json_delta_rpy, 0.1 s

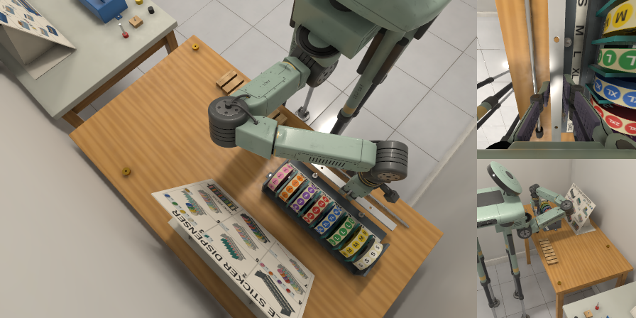R 413 324 71, 0 0 -100, 100 0 0, 21. Base. Camera 768 251 904, -22 -26 -94, -70 72 -3

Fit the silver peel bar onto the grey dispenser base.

{"arm": {"position": {"x": 2.6, "y": -0.2, "z": -0.8}, "grip": 0.00}}
